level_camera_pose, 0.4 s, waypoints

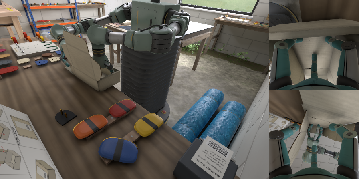R -319 375 769, 60 49 -63, 78 -19 60, 91, tips 0 -54 147, 46 27 147, -46 26 147. L -156 424 653, 0 100 1, -27 1 -96, 70, tips 0 42 147, 38 -22 147, -37 -21 147. Base. Camera 1242, 4 59 81, 100 -6 0
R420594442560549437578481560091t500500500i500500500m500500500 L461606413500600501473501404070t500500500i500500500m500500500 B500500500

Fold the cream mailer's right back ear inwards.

R424593441565552444576461552091 L461609413499600501472501404055t500502501i491503500m503498501
